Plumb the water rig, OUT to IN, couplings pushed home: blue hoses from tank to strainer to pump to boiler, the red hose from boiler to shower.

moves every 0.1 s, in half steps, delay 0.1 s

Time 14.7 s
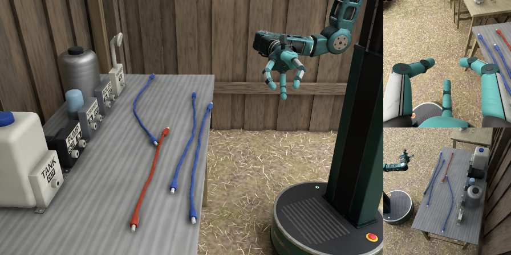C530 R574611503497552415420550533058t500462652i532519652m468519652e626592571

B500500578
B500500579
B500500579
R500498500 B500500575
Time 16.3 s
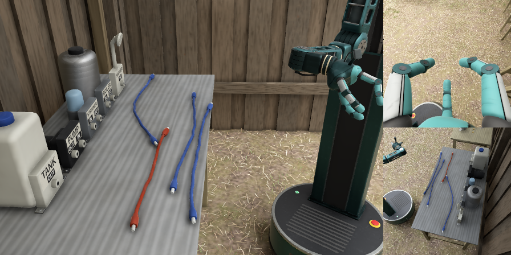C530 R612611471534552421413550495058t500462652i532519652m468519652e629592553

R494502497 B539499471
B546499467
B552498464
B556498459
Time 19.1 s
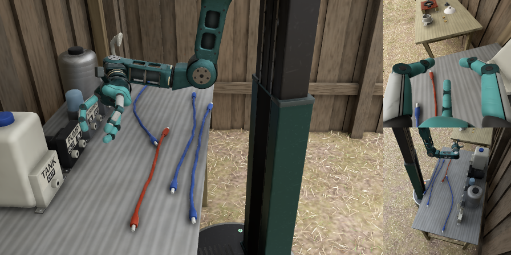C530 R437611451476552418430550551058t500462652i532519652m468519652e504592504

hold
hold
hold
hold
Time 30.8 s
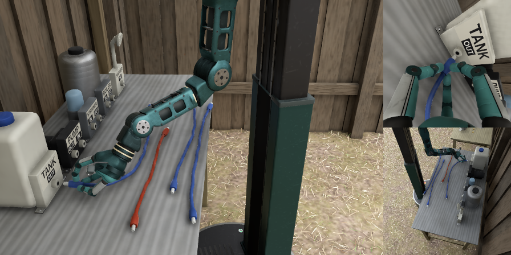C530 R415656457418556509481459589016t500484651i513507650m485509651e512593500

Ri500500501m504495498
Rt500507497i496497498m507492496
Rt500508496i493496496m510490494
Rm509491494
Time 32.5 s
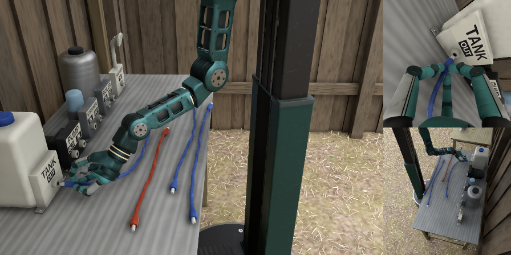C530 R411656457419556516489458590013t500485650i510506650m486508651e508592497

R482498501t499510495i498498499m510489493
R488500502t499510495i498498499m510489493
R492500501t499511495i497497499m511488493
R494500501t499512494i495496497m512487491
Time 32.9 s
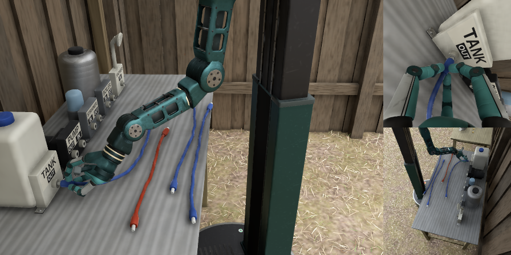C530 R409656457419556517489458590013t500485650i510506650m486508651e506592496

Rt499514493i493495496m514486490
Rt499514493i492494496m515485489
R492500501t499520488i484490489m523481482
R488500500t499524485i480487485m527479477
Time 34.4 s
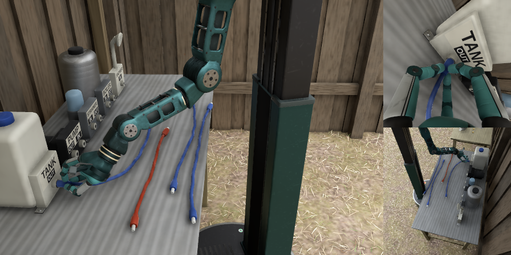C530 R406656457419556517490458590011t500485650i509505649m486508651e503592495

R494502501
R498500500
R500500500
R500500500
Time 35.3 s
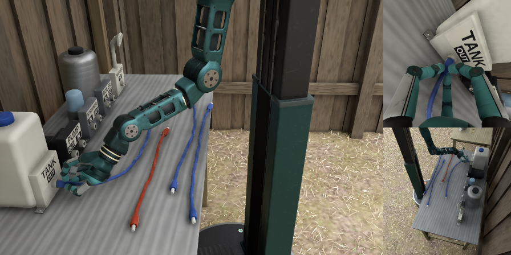C530 R407656457418555517490458590011t500485650i509505649m486508651e504592495

R498498500t500479502i523513503m482510501
R500496498t500478502i523513504m480512502
R504498499t500490501i512507502m488507501
Rm496502501
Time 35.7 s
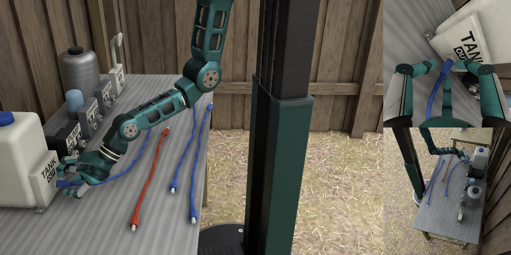C530 R406656457419556517490458590055t500463652i530517652m469518652e504592495

R502498500
hold
Rt500501500
R500498500
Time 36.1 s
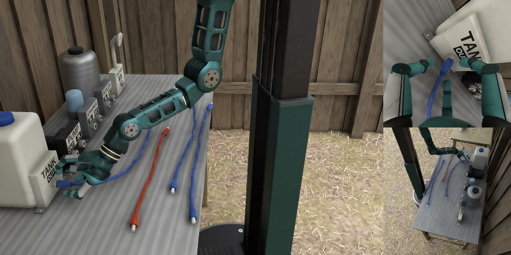C530 R407655457419556517490458590059t500462652i532519652m467519653e504592496

R504484501
R510466504
R517454523500508498500
R523454546498514498500
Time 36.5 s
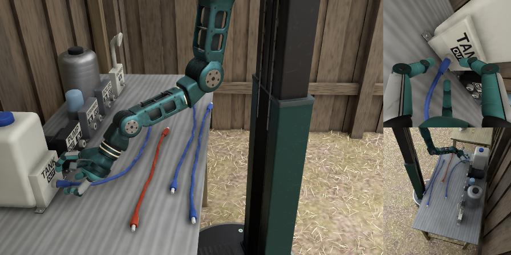C530 R408650458419556517490458590058t500463652i532519652m467519653e508593498

R527470573498522498500
R528488591498528498500
R529498600497530495500
R529500602497530495500
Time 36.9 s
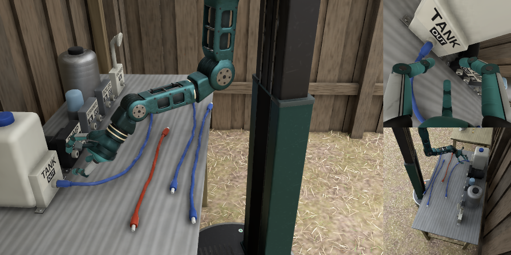C530 R415645477425559531507461592058t500463652i532519652m467519653e518593504

R529500600498530498500
R529498600500530498500
R531498600498530498500
R531498602499530496500
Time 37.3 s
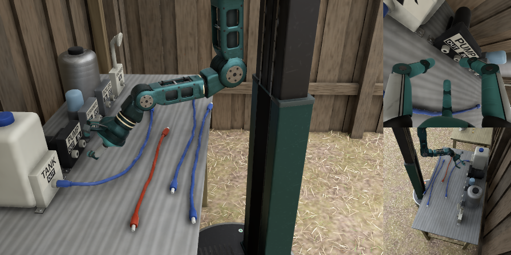C530 R421645496434561544524462589058t500463652i532519652m467519653e526593506

R529498600499530496500
R529498600498530498500
R531500600498530498500
R531498600498530498500
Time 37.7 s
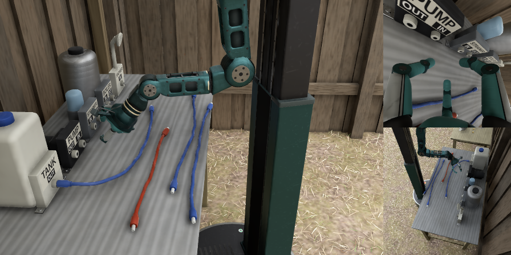C530 R428645518446564555541463583058t500463652i532519652m467519653e532592503

R531498600500528498500
R531498600501528496500
R531498600499530496500
R529498600498530498500
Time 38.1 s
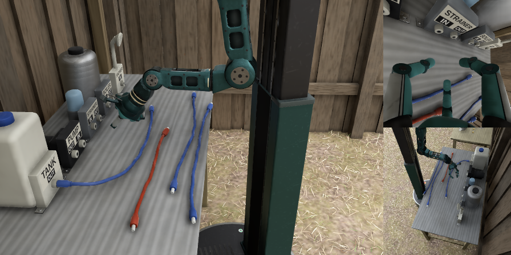C530 R435644540460566564557463573058t500463652i532519652m467519653e531592499

R531498600498530498500
R531498600498528498500
R533498600498528498500
R531498600498528498500
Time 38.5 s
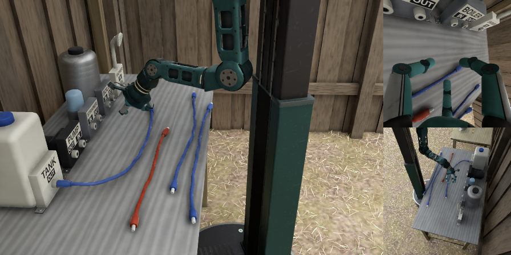C530 R443644564477568570572463559058t500463652i532519652m467519653e524593498

R531500598500528498500
R530508592500526500500
R523526570498520500500
R516542543498512500500
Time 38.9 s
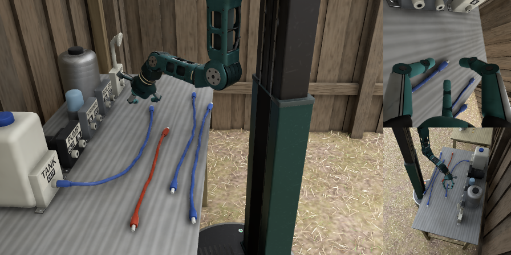C530 R449645582490568572581464546058t500463652i532519652m467519653e516593504

R507548519500506500500
R503542505
R502524500
R500508498
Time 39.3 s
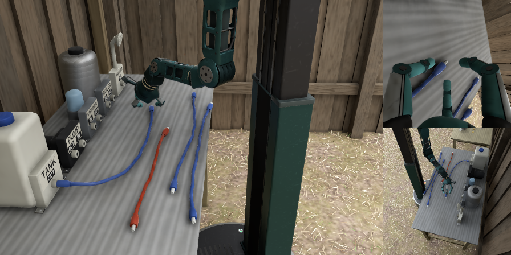C530 R451655586493569572583464543058t500463652i532519652m467519653e514593506

hold
hold
hold
R504520499t500505500i496497500m505497499
R509538497502502500500t500510500i491495500m510494499
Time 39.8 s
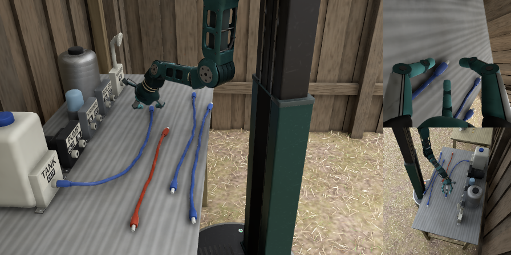C530 R451655586492569572583464543058t500463652i532519652m467519653e514593506

R509546497t500511500i490494500m511494500
R504542499t500511500i490494500m510494500
R502528500t500511500i490494500m510494500
R504518499t500510501i490494500m510494500
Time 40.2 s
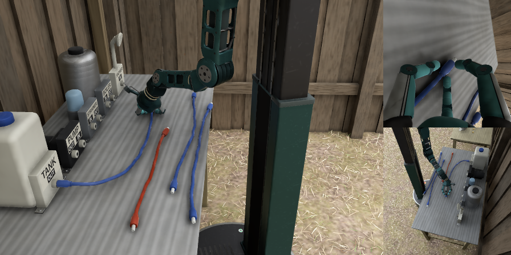C530 R452663586493567574583464542028t500479651i521512652m481511652e513593507

R505516497t500504501i495497500m504498501
R502514498t500500499i496498497m503498498
Rt500504496i493496494m509495494
Rt500507495i490494493m512493492
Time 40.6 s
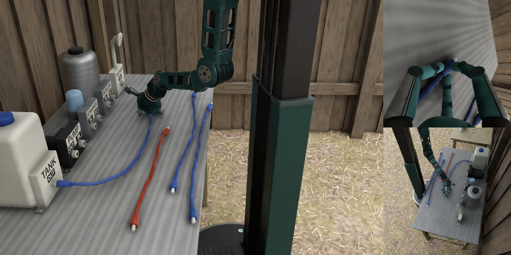C530 R452663585492567574583464542017t500483651i514508651m484509652e513593507

hold
hold
Ri491495496m511494494
hold
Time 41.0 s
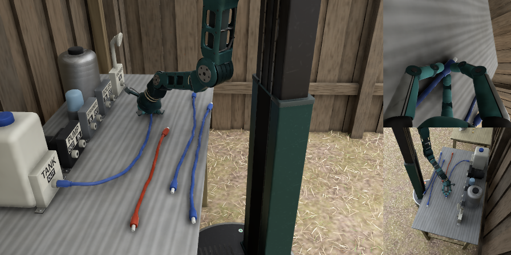C530 R452664586492567574583463542016t500484650i514508650m485509651e513593507

R503502496
R503488496
R502470498
R502460500t500506497i497498498m509495495
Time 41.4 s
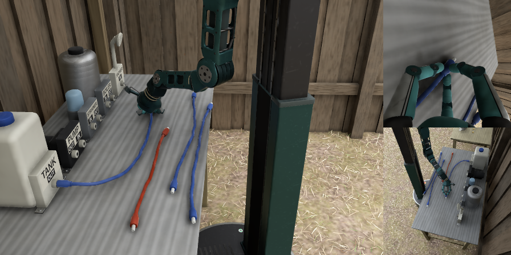C530 R452661585493568573583463542014t500483651i511506649m485509651e514593506

R502472500t500504498i501500501m507496496
R500488500i502501501m507495496
Rt500505498m507495496
Ri501500500m506495496
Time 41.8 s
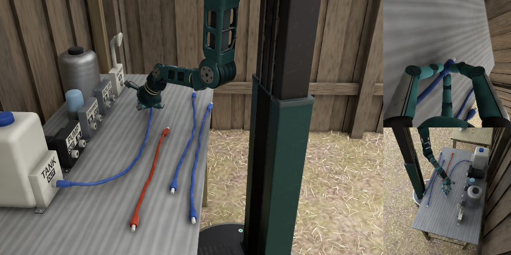C530 R453657585493568573583464542016t500483651i512507650m485509651e515593505

Ri500499500m506495496
Ri500499500m506495496
R500488498500498500500i500499500m506495496
R499468494500496500500i500499500m506494496
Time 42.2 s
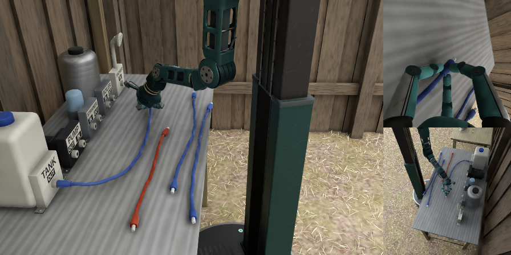C530 R452655585492568573583464543016t500483651i512507650m485509650e515593505

R494460485502488502500i501499500m506494496
R488466472502474502500i501499500m506494497
R486478461504466503500i501499501m505494497
R484490457504462503500t500506497i501499500m505494496
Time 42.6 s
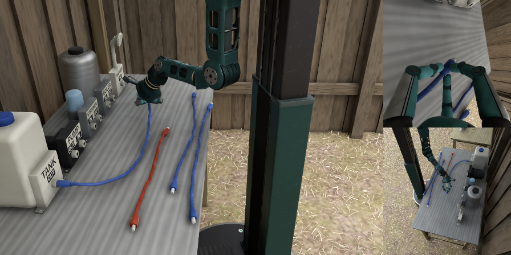C530 R450649580480567572575464555016t500483651i513507650m485509651e519593500

R483498455503462505500t500507497i499498500m507493496
R482500457503462505500i499498500m507493496
R482500459504462503500i499498500m507493496
R482502457504460503500i499498500m507492496
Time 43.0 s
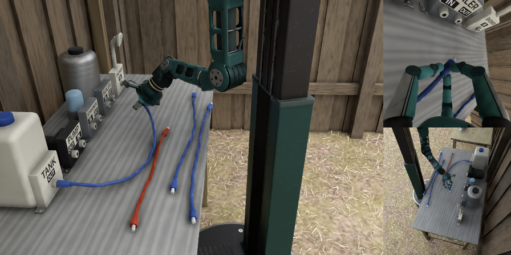C530 R446649570459564565558464573016t500483651i512507650m485509651e522593497

R482500457503460505500t500507497i499498499m507492496
R484500459503462505500i499498499m507492496
R482500459504462503500i500498500m507492496
R482500457504462503500i500498500m507492496
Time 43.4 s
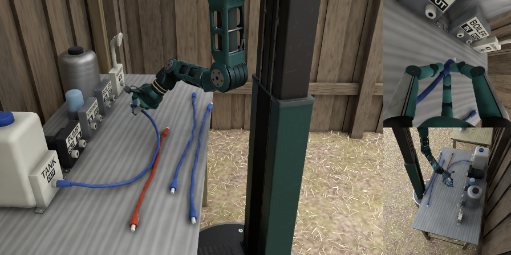C530 R441649561440561552536463586016t500483651i512507650m485509651e523593496

R482500459504462503500t500508496i499498499m508491495
R482500459502462502500t500507497i500498500m507492496
R480500460502460502500t500508496i499498499m507491495
R480500460504460503500t500507497i500498500m507492496
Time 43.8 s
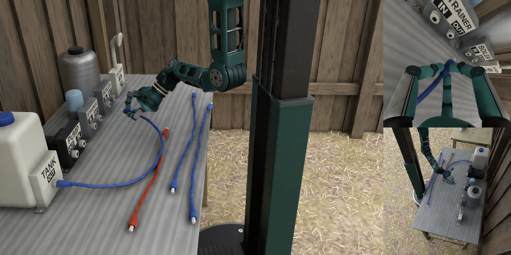C530 R437649551426559534511461592015t500483651i512507651m485509651e521593497

R478504460503462505500t500508496i499498499m508491495
R474508458501462504500t500508497i500498500m507491496
R467514465502466502500i500498500m507491496
R459524475502474500500i500498500m507491495
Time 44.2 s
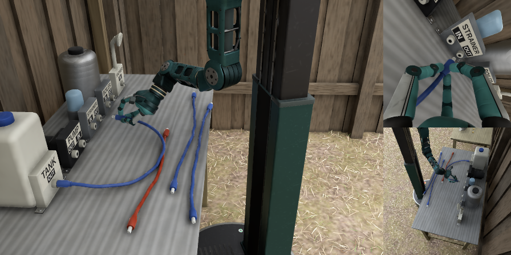C530 R431650542418556514487459590015t500483651i512507651m485509651e518593502

R459530488502484500500i500498500m507491495
R464530496t500508496i499498499m508491494
R474524500500498500500t500509495i498497498m509490493
Rt500511495i497496498m510489493
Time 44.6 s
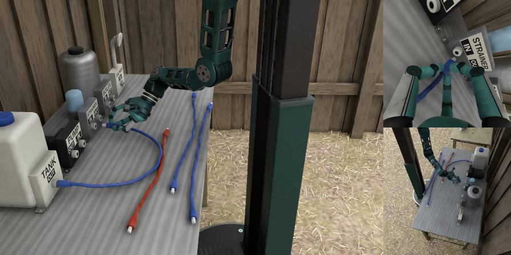C530 R423656540417556508481458589015t500483651i512507651m485509651e512593508

Rt500509495i499497499m509490494
Rt500508496i500499500m507491495
Ri500499500m507491495
Ri500499500m507491495
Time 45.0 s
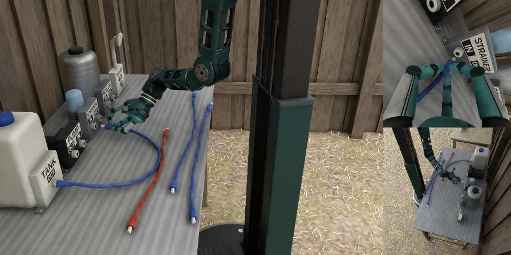C530 R423657540417556508481458589015t500484651i512507651m485509651e511593508

Rm507491495
Rm507491495
Rm507491495
Rm507491495
R494500501m507491495
R484500501500502500500m507491495
R476500500m507491495
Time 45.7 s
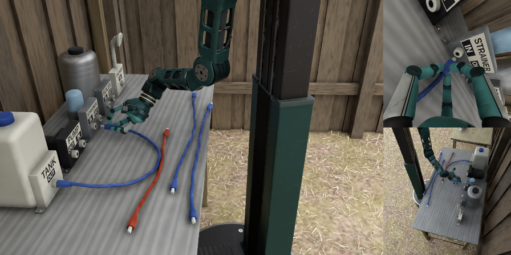C530 R421657541417556509481458589015t500484651i512507651m485509651e510593509

R476500500500502500500m507491495
R477500503m507491495
R479500503m507491495
R486500500m507491495
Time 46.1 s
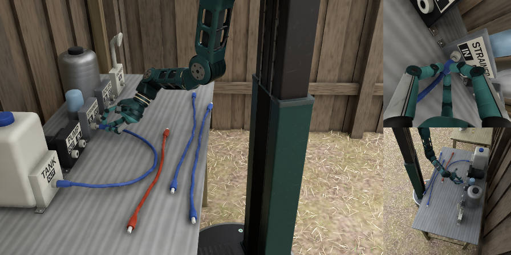C530 R416657541418556509482458589015t500484651i512507651m485509651e507592511

Rm507491495
R496498501i499498499m508490494
Rt500510495i498497498m510489493
Rt499511495i496496498m511488493
R494498501t499517491i488491493m518483487
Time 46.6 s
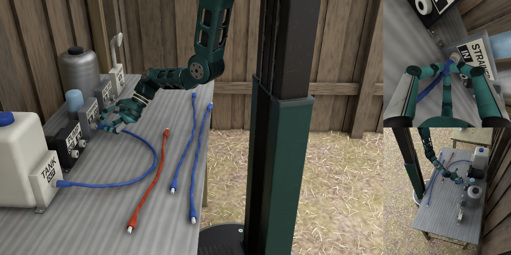C530 R416657541418556509482459589015t500484651i512507650m485509651e507592512

R490496502t499523486i480487486m526479479
R483494503t499524485i479486485m526479478
R479498503t499524485i481487486m526479478
R477502503i482488487m526479478
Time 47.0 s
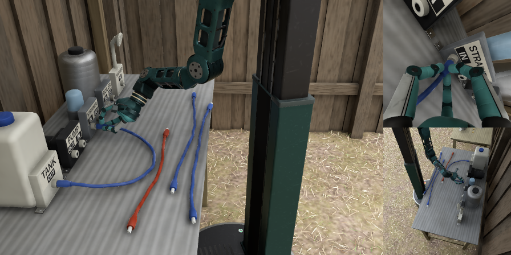C530 R414656541418556509482459589012t500484650i510506649m486508650e506592512

R477502505t499524485i483488488m526479478
R479502503t499524485i483488488m526479478
R481502503t499524485i483489488m527478477
Rt499524485i484489489m527478478
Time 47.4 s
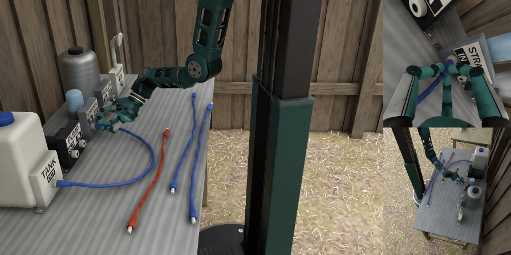C530 R413656541418556509482459589012t500485650i510506649m486508650e505592513

Rt499524485i484489489m527478477
Rt499524485i484489489m527478477
Rt499524485i484489490m527478477
Rt500521488i477487482m528484480
R486502502
R494502501
R498502502
R502500500
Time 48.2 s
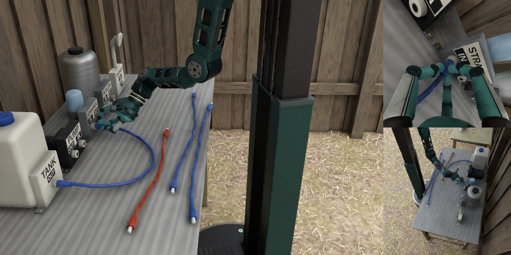C530 R414656541417556509482458589012t500484650i510506649m486508650e505592513

hold
Rt500519489i480489485m526485482
R502502500t500515492i485491489m521488486
Rt500514493i486492491m520488488
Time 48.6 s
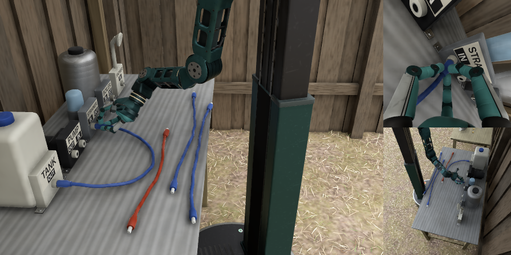C530 R414656541417555509482458589012t500484650i509505649m486508651e505592512

hold
Rt500516491i485491489m521487486
Rt500515492i486492490m520488487
R500502500t500508497i493496496m511494495
R498500500t500500501i500500501m500500501
R496500499t500499500i501500500m499500500
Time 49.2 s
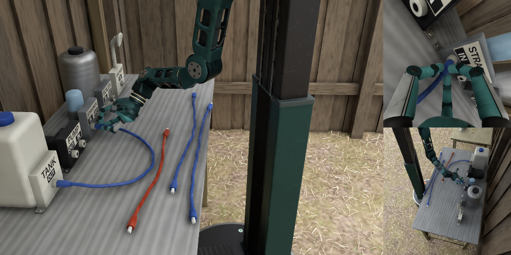C530 R414656541417556509482458589013t500483651i510505649m485509651e505592512

R498498500t500499499i502501500m499501499
Rt500498499i502501500m499501499
R500496500t500498499i503502500m498501499
R502496500t500491501i511506502m492504501
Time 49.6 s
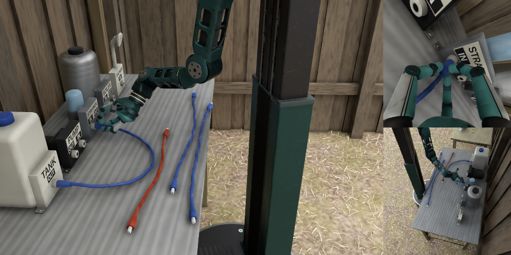C530 R414655541418556509482458589019t500481651i512507649m482510651e506592512

Rt500485502i517510503m487507501
Rt500485501i517510502m487507501
R500500500i512507501
Rt500496500
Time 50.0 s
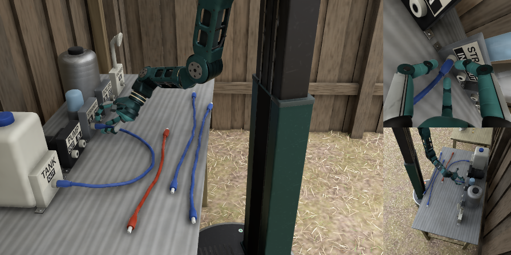C530 R414655541417556509482458589050t500465652i528516652m470517652e506592512

hold
R500490498500500498500
R503470494503502496500
R511456479505502493500
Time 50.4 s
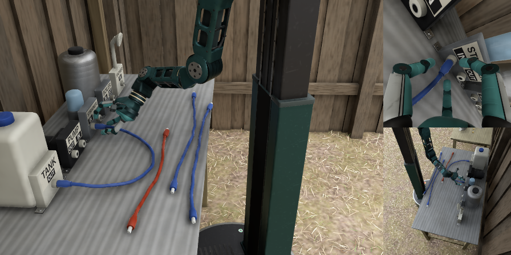C530 R414654541418557510482458589057t500463652i532518652m468518652e507592511

R521450455506504487500
R531458428509504483500
R539472407509504481500
R542484399509506483500
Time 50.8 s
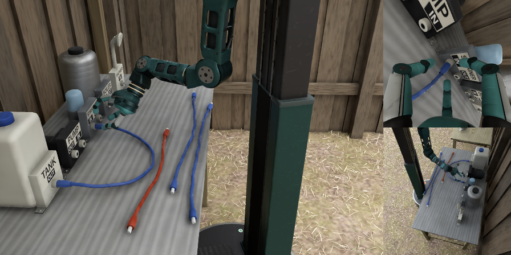C530 R419645530425564515479455587057t500463652i532518652m468518652e518593503

R542490397509506483500
R544490398509504483500
R546490398506504485500
R548490398506504487500
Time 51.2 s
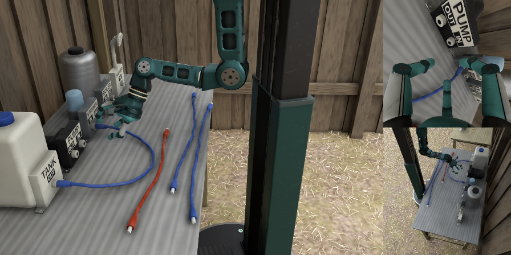C530 R430642505435573524477452585057t500463652i532518652m468518652e529592502

R550490399504504486500
R552490401504504488500
R556492401501502492500
R559492404499500494500
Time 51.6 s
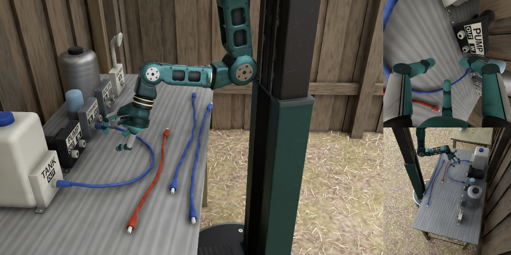C530 R440640487441576528476450583057t500463652i532518652m468518652e531592510

R563492407
R569492410496500499500
R572492412493498503500
R576492417491496507500
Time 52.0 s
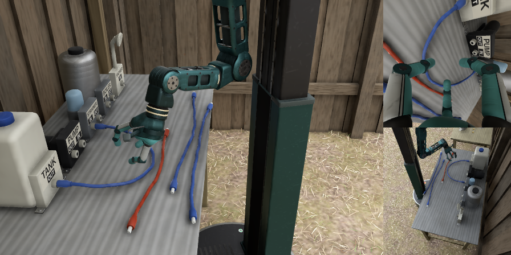C530 R454638467442577527475452584057t500463652i532518652m468518652e526592515

R581492420488494510500
R586494426486492514500
R587494435483490518500
R579494448481490517500
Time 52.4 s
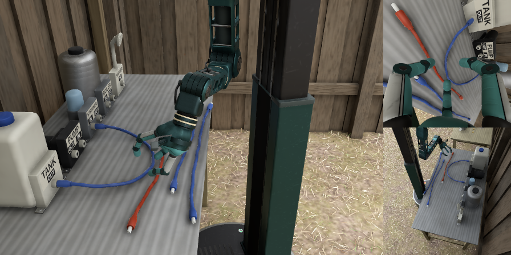C530 R471636450434573518476456587057t500463652i532518652m468518652e519592519

R560496463483490516500
R538500480488494510500
R517500493
R504500499
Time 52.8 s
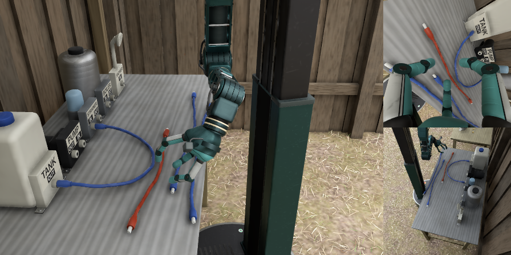C530 R482635443426567507475463589057t500463652i532518652m468518652e515591520

hold
hold
B500500499
B499500494
B497500487
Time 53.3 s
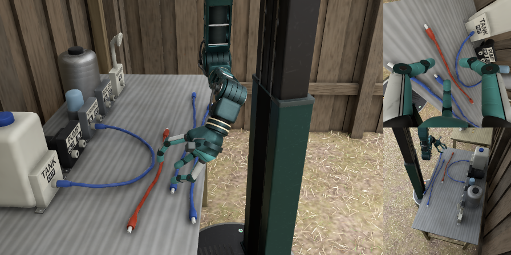C530 R482635443426567507475463590057t500463652i532518652m468518652e515591521

R500500500 B496500479
B495500473
B493500466
B491500460
